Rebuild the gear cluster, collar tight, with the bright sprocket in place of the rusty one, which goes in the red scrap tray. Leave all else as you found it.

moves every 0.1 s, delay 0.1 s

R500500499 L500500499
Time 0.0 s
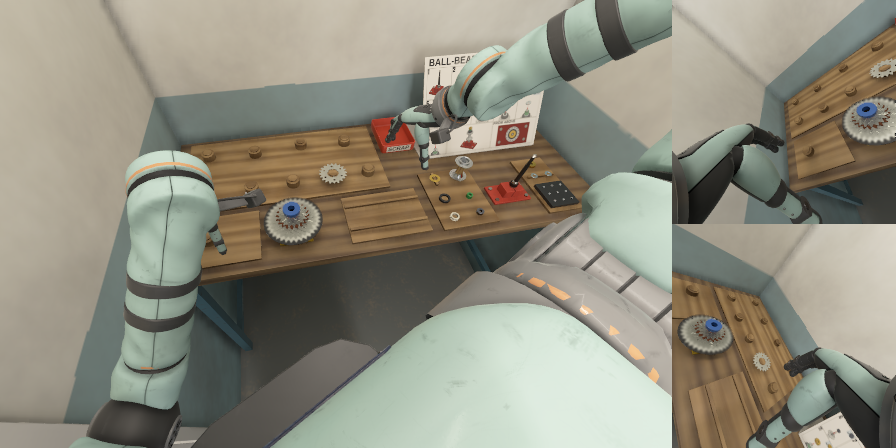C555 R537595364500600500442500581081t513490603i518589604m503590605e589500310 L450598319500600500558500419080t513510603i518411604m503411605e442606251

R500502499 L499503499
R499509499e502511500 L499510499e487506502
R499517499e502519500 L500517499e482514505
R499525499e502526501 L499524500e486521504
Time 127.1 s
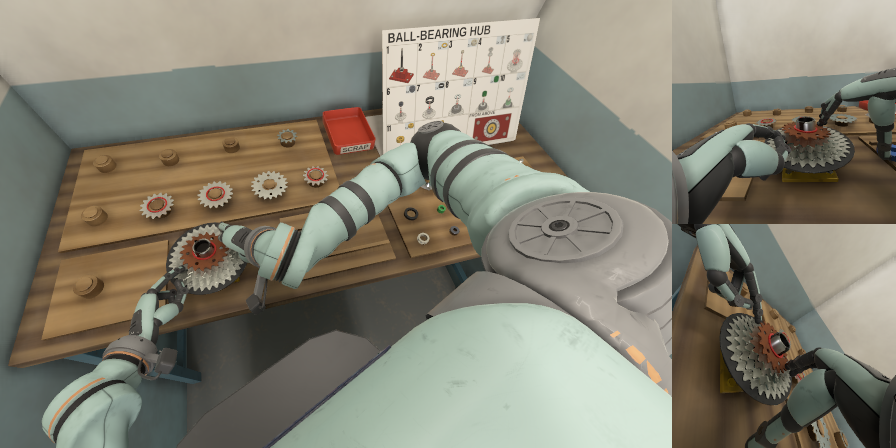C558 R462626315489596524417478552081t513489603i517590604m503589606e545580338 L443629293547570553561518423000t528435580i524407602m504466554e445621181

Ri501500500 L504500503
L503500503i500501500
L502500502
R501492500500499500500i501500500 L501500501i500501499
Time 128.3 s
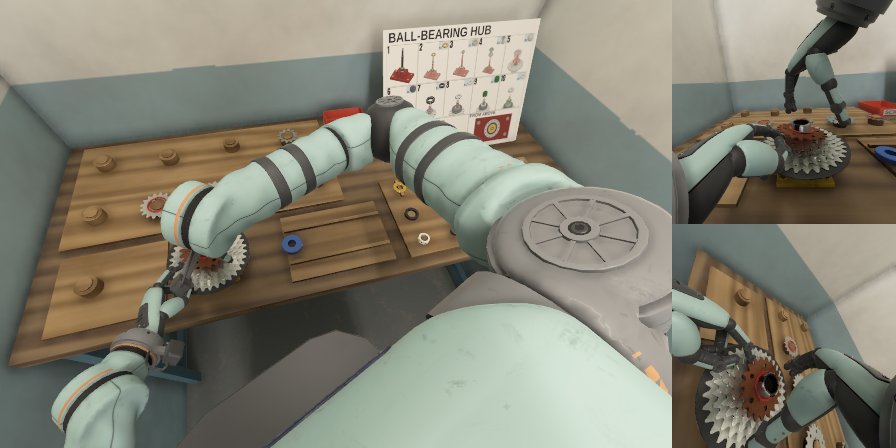C558 R449614312511599510417504556081t513489603i518589604m503590606e524571339 L444628295547571553561518423000t528435580i524409601m504466554e447622183

hold
Li500500501
Li500501501
Rt500503501i500505498m500506499 Li500500501
Rt502512502i501511495m500515496
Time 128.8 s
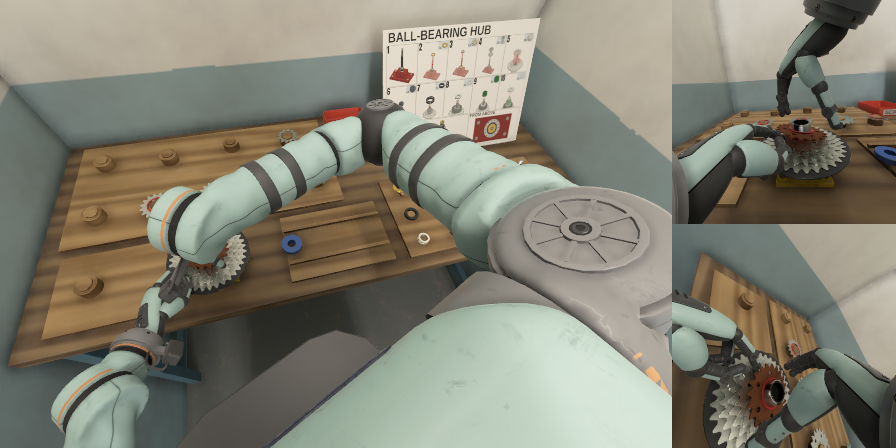C558 R447615310511599510417504556081t513489603i518590604m503590606e522571338 L444628295547571553561518423000t528435580i524408602m504466554e447622183

Ri501511495 Li500499500
Rt502511501i501510495m500512497 Li500501500
Rt501506499i501506496m500507498 Li500499499
Li500500499
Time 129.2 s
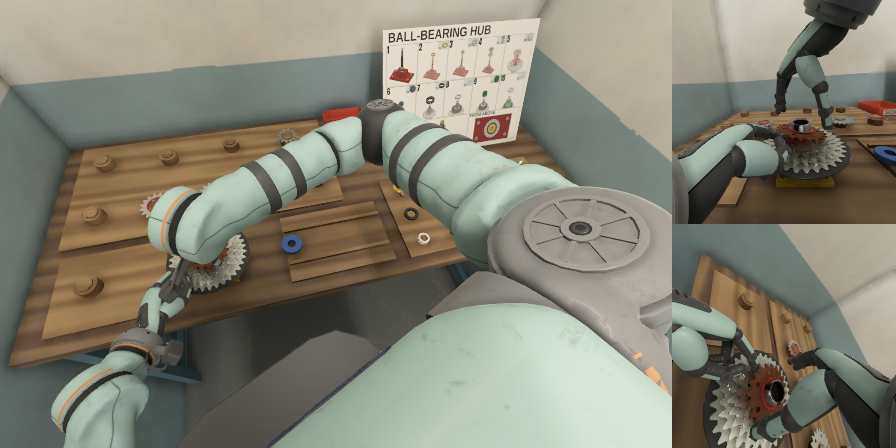C558 R447615310511599510417504556081t515501605i519600599m503604602e522571338 L444628295547571553561518423000t528435580i524408603m504466554e446622183

hold
hold
hold
hold
R500509499i500498501 Li501500500
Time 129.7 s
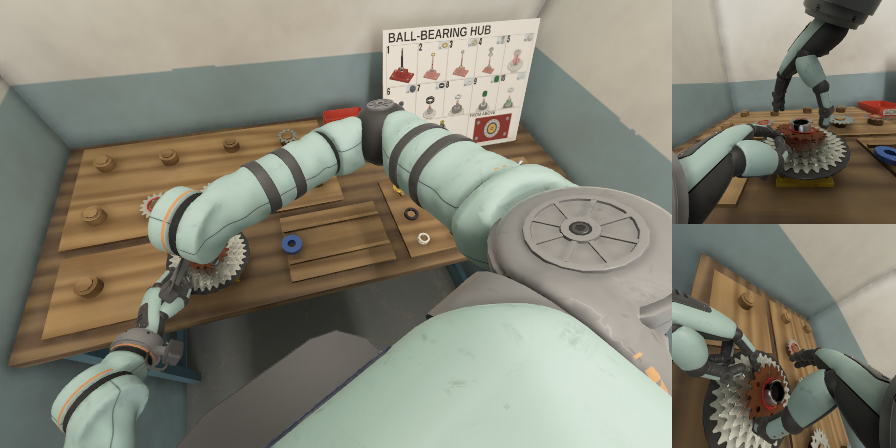C558 R447615310511599510417504556081t515504604i520604596m503608601e522571338 L444628295547571553561518423000t528435580i524408602m504466554e446622183

R500518499
R501518500t500499500
R501514500i500498501
R501508499
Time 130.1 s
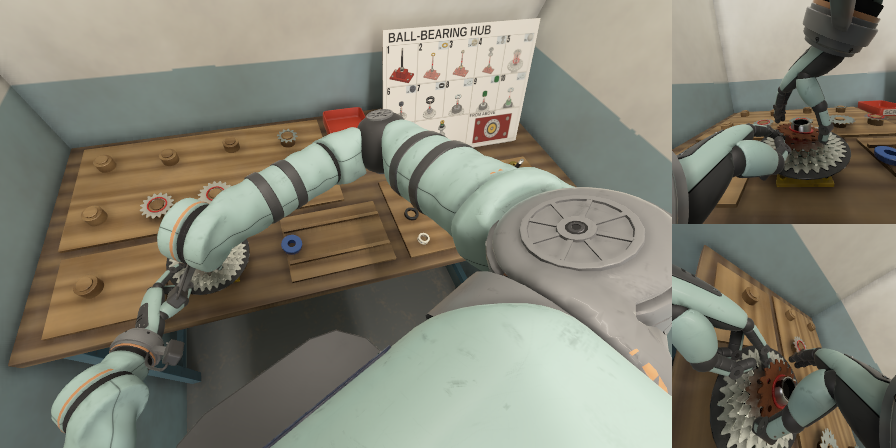C558 R447622310511599510417504556081t515503604i520602597m503608601e522575337 L444628295547571553561518423000t528435580i524408602m504466554e447622183

Rt500499500 Li500500501
Rt500499500i500499501
Ri500499501
Rt499498500i499498501m500496502 Li500499500
Rt500505501i499496502
Rt500507501i499496502m500495502 Li501500500
Rt500507501i500498501m500495502
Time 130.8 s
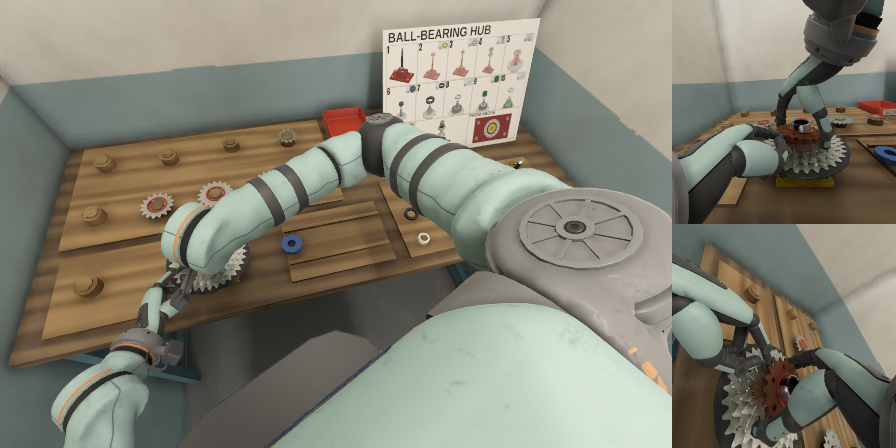C558 R447623310511599510417504556081t515502604i519599599m503606602e523576336 L444628295547571553561518423000t528435580i524407602m504466554e447622183

Rt500507501i499496502m500495502 Li500500499
Rt500507501m500495502
Rt499507501m500495502
Rt499507501 Li500500499
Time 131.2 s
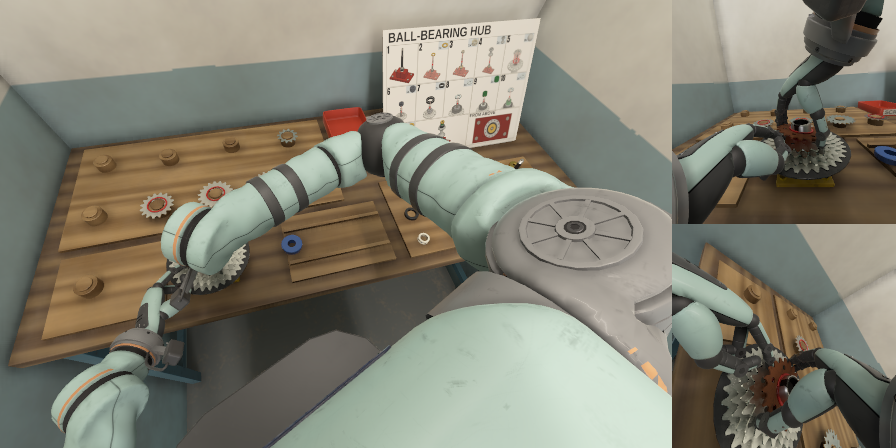C558 R447623310511599510417504556078t515509606i519598600m503600604e523576336 L444628295547571553561518423000t528435580i524408602m504466554e447622183

Rt498507500
Ri500496502
Rt498507500
Li501499500
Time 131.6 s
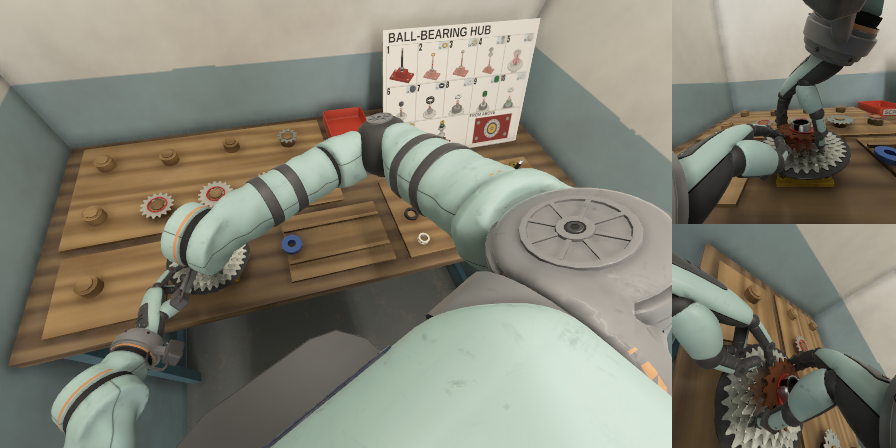C558 R447623310511599510417504555077t515509606i519598600m503600605e523576336 L444628295547571553561518423000t528435580i524408601m504466554e447622183

hold
R501501500
Li500500501
Li500501501
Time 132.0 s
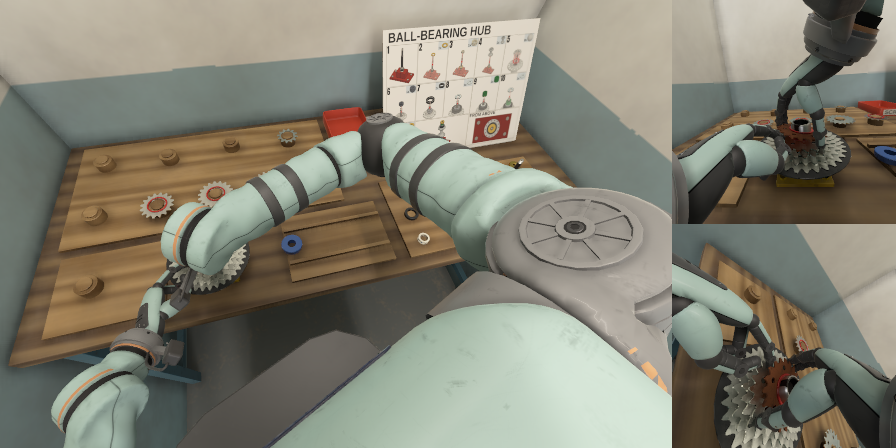C558 R447623310511599510417504555077t514509607i519598600m503600605e523576336 L444628295547571553561518423000t528435580i524408602m504466554e447622183

hold
hold
L497499495i501500500
L493498490
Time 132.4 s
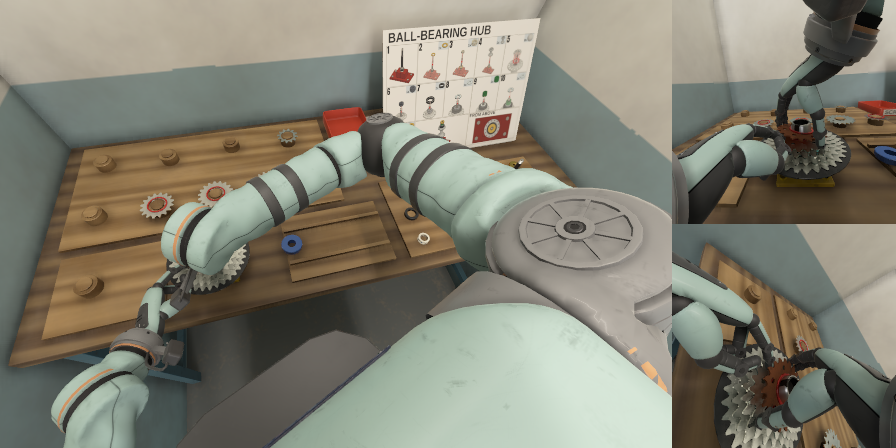C558 R447623310511599510417504555078t514509607i519598600m503600605e523576336 L444628295547571553561518423000t528435580i524408602m504466554e447622183

R500500499503501498500 L493497490
R499500498506502495500 L494496492
R498500498507502494500 L495495494
R498500497507501494500 L495495494i499500500
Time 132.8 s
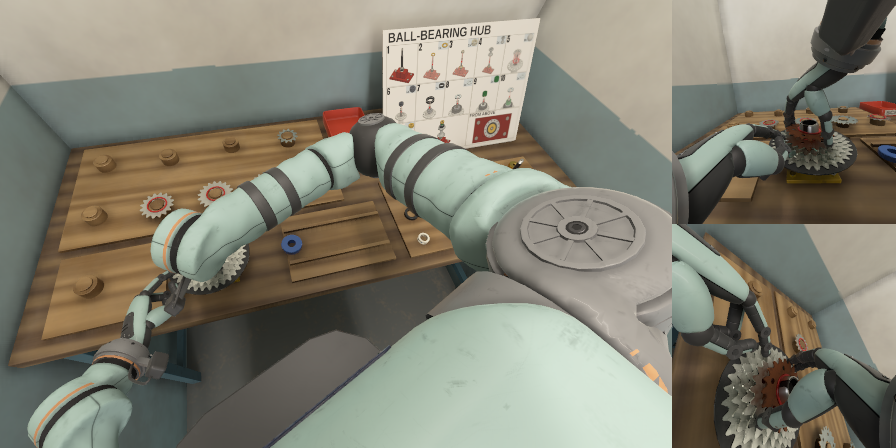C558 R447623310516598515418504557077t514509606i519598600m503600605e520576335 L441627291547571553561518423000t528435580i525408602m504466554e444621179

R499500498504501496500 L496495494
L497496495
L498498497
hold
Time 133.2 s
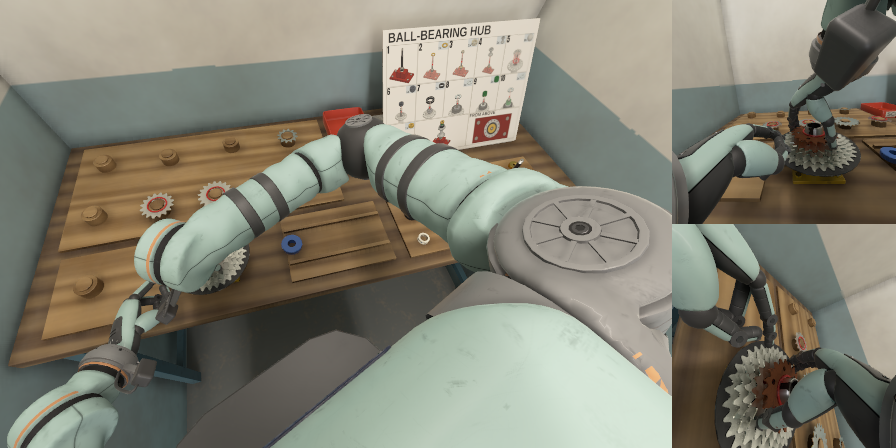C558 R446623309521596519419506558077t513509606i519598600m503600605e515575333 L439625289547571553561518423000t528435580i524408602m504466554e442620178

hold
hold
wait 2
R500499499503501498500
R500497499506502497500
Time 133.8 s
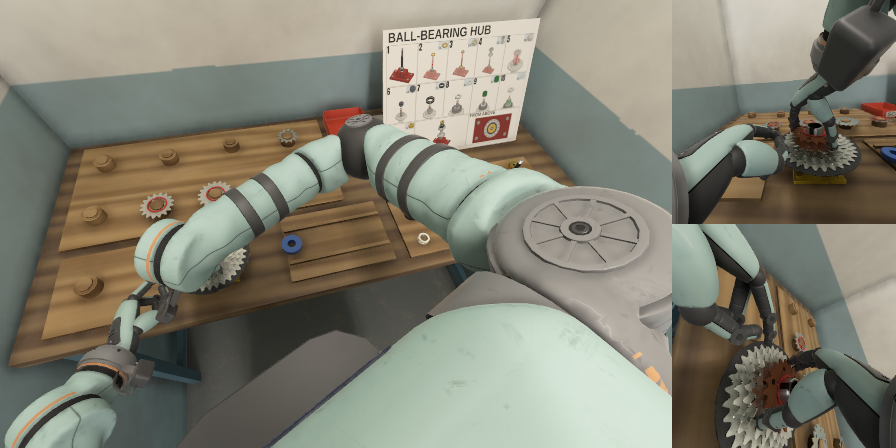C558 R446623310521596520419506559077t513509606i519598600m503600605e515575333 L439625289547571553561518423000t528435580i524408602m504466554e441620177

R500496499504501498500
R500495499502500499500
R500494499
R501494499500500500500
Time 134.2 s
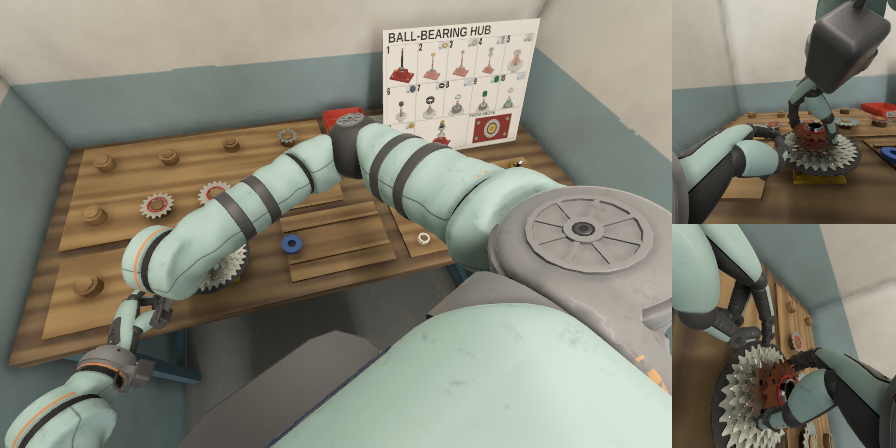C558 R446621310524594525420505560077t513509606i519597600m503600605e512574332 L439625289547571553561518423000t528435580i524408602m504466554e441620177

R501493499
R500493499
R500493500
R501492500
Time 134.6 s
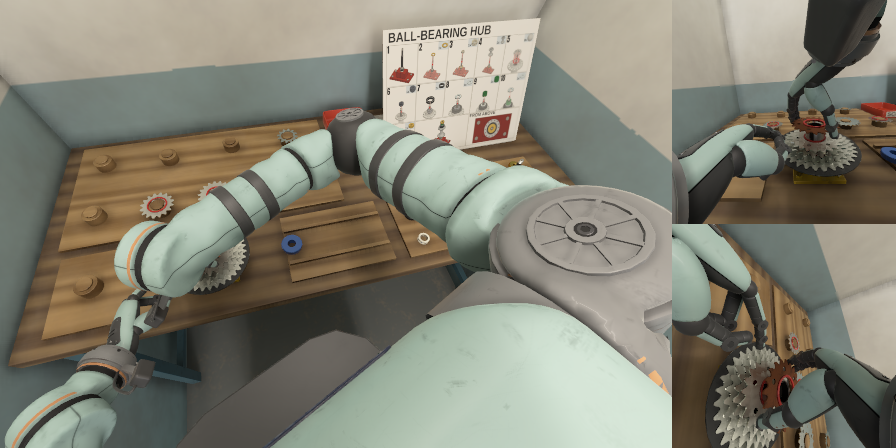C558 R446618309524594525420505560077t513509606i519597600m503600605e511572333 L439625289547571553561518423000t528435580i524408602m504466554e441620177

R501491500
R501491499
hold
hold
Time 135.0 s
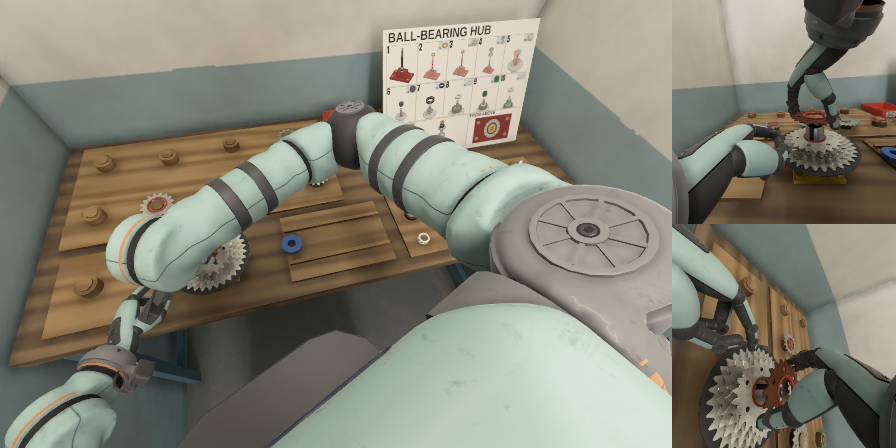C558 R446614309524594525420505560077t513509606i519597600m503600605e511570333 L439625289547571553561518423000t528435580i524408602m504466554e441620177

R500500500
hold
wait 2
R507500508 L495492499
R513500518501500499500 L489484499
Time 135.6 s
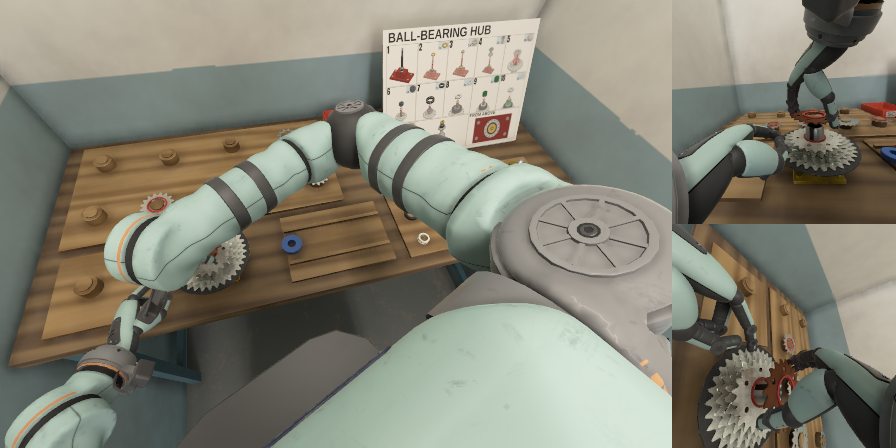C558 R446614309524594525420505560077t513509606i519597600m503600605e511569333 L439625289547571553561518423000t528435580i524408602m504466554e441620177

R519500528 L486480499
R523500535501500499500 L485480499
R526500539502501499500 L486479499
R528501541502502498500 L486480499
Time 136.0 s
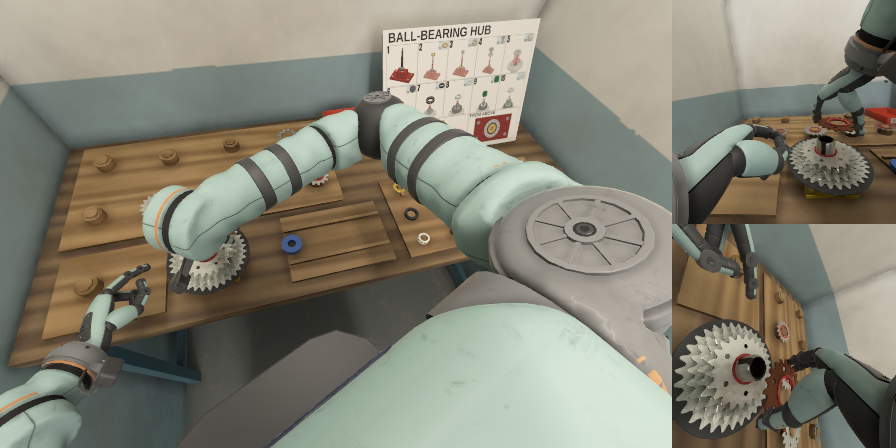C558 R455614323525593526420505560077t513509606i519597600m503600605e527568340 L432615288547571553561518423000t528435580i524408602m504466554e432619180

R529502542501502499500 L488483499
R528502542500503500500 L491487499
R528502542500503500500 L496493499
R528502542501503500500
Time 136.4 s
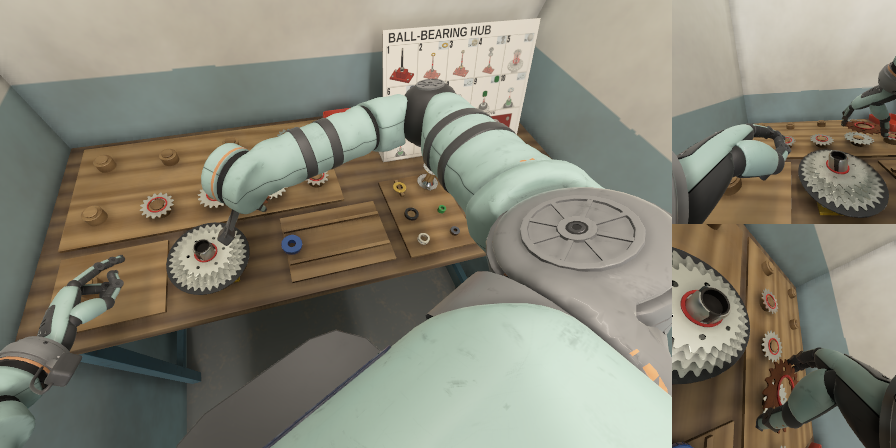C558 R466615340527593526422506563077t513509606i519597600m503600605e541566343 L427609288547571553561518423000t528435580i524408602m504466554e427617182

R529502542501503500500
R528502541500503500500
R528503541500503500500e528487499
R528503542501503500500
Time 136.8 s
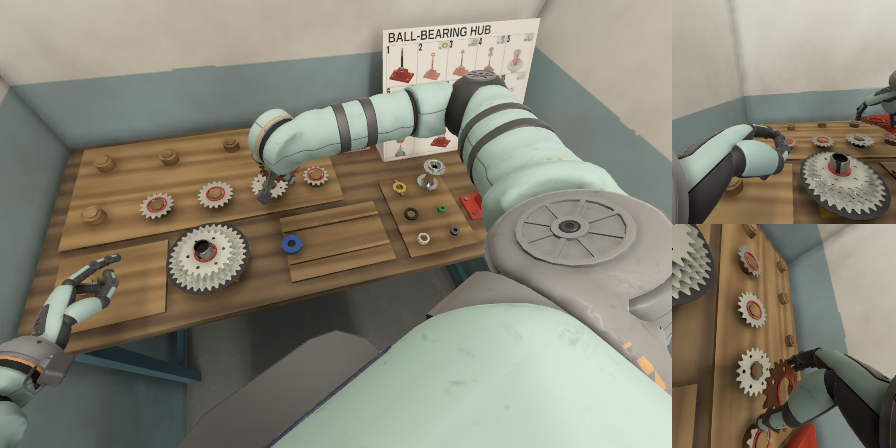C558 R478616359529593524425506566077t513509606i519597600m503600605e556562344 L427608288547571553561518423000t528435580i524408602m504466554e426617182

R528502542501503500500
R528502542500503500500 L500500500
R528502541500503500500
R528503541501503500500
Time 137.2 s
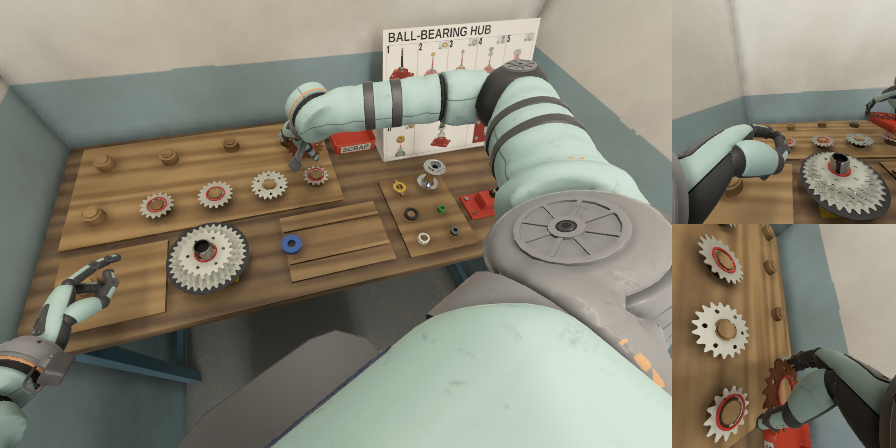C558 R491617378530593523428506569077t513509606i519597600m503600605e566558343 L427608288547571553561518423000t528435580i524408602m504466554e426617182

R528502542501503500500
R528502541500503500500
R527502539500503500500
R525502537501503500500
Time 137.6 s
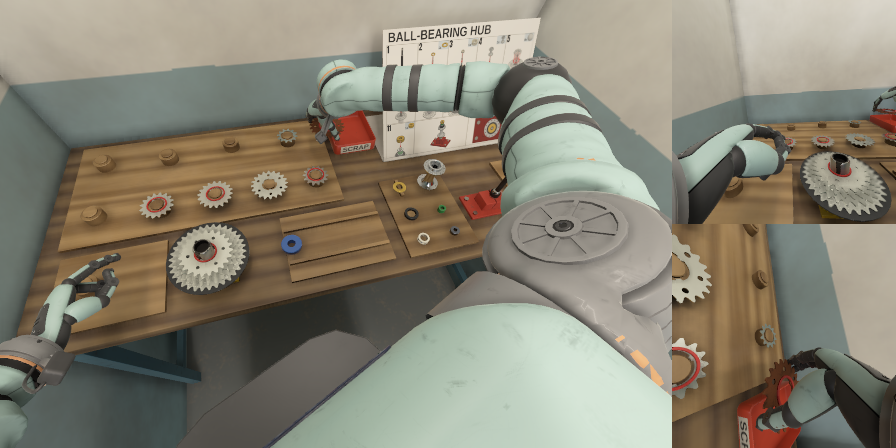C558 R503618397531593522431506573077t513509606i519597600m503600605e571556341 L427608288547571553561518423000t528435580i524408602m504466554e426617182

R521502531
R517501524501502500500
R512501517
R508500511
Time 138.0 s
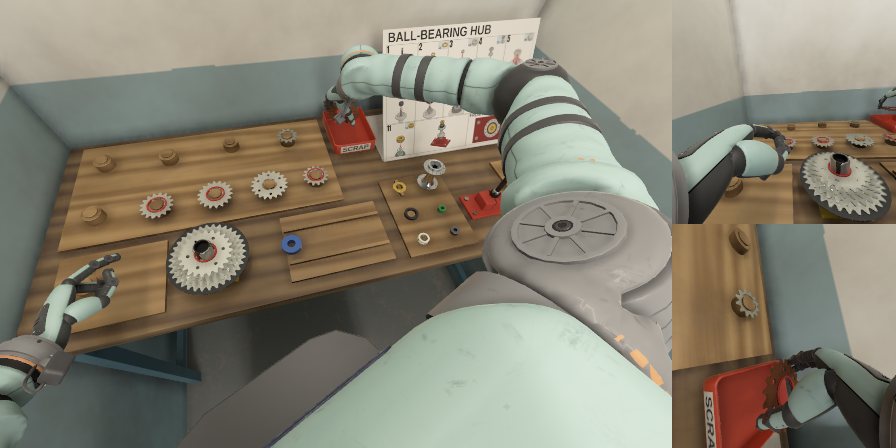C558 R513619411532593521434506575077t513509606i519597600m503600605e570557341 L427608288547571553561518423000t528435580i524408602m504466554e426617182

R504500505
R501499501
hold
hold
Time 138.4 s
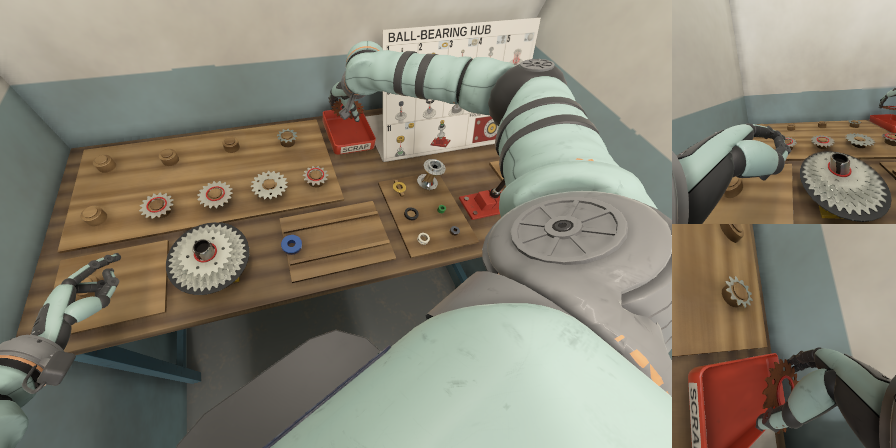C558 R515619415532592521434505575077t513509606i519597600m503600605e570557342 L427608288547571553561518423000t528435580i524408602m504466554e426617182

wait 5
R499500498
hold
hold
hold
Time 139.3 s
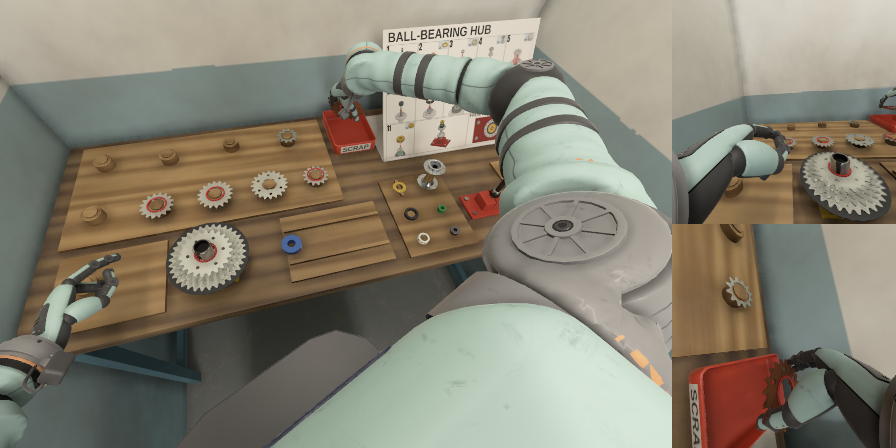C558 R514619414532592521434505575077t513509606i519597600m503600605e569557342 L427608288547571553561518423000t528435580i524408602m504466554e426617182

R502507498498501503500
R504516498497501505500
R505523498496500506500
R504526497495500507500e499509498
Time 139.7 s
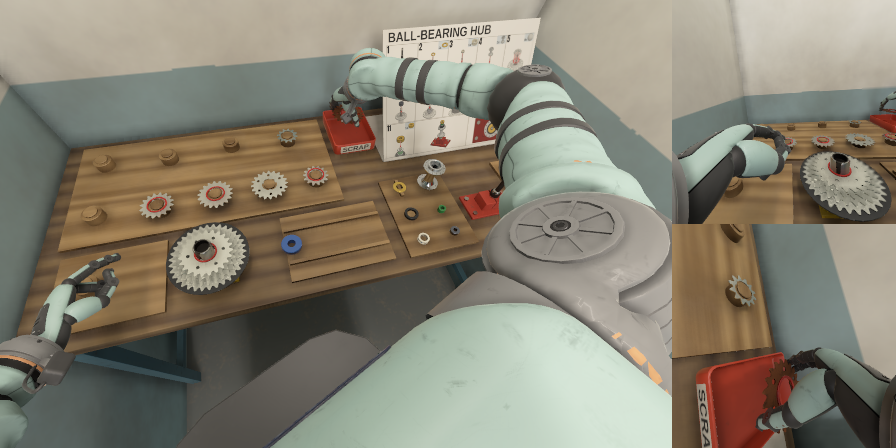C558 R515624414527595518435505576077t513509606i519597600m503600605e570559341 L427608288547571553561518423000t528435580i524408602m504466554e426617182

R503525498
R502523498
R501518498
R500511499
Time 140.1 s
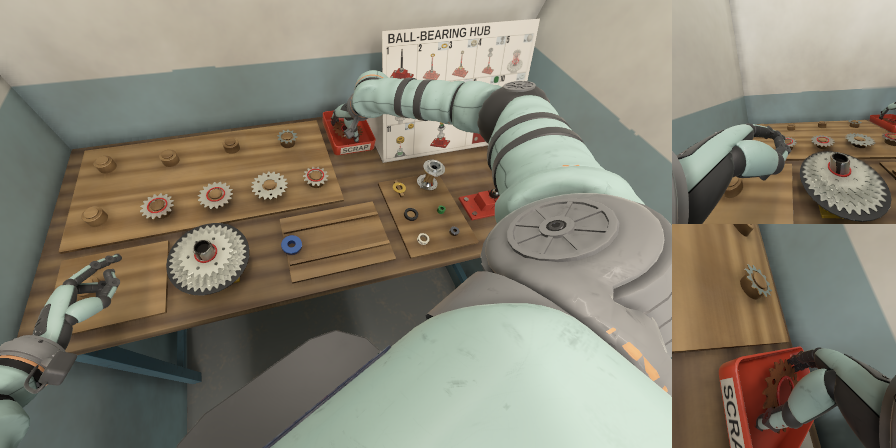C558 R516636413523596514435504576077t513509606i519597600m503600605e568564341 L427609288547571553561518423000t528435580i524408602m504466554e426617182

R500506499
hold
hold
hold
R501500499499499502500
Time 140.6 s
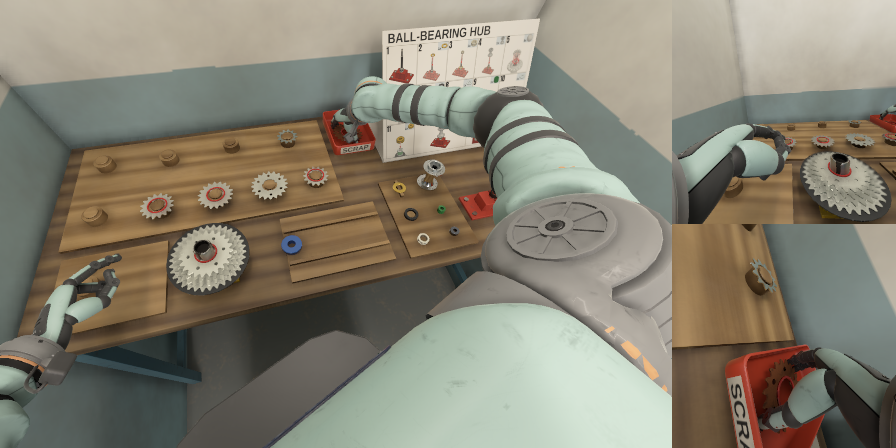C558 R516638413523596514435504576077t513509606i519597600m503600605e567566340 L427609289547571553561518423000t528435580i524408602m504466554e426617182

R501501499498499503500
hold
R500501499499500501500
hold
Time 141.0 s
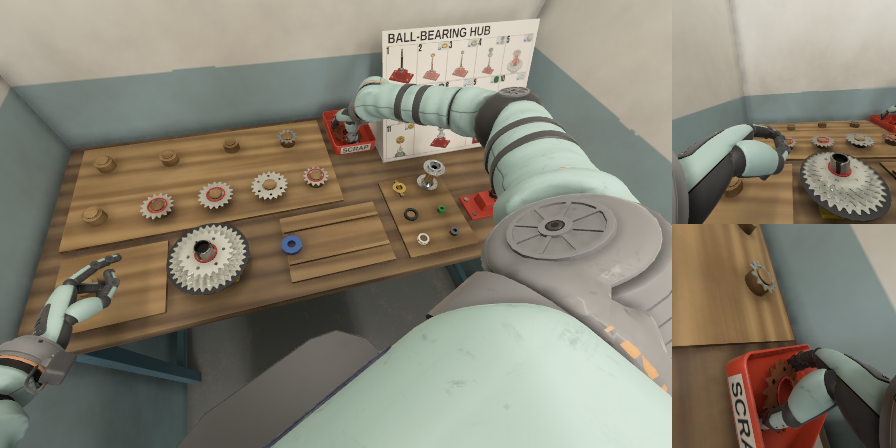C558 R516638413520597513434504575077t513509606i519597600m503600605e568566340 L427609288547571553561518423000t528435580i524408602m504466554e426617182

hold
hold
Rt501493499i501502499m500505498
hold
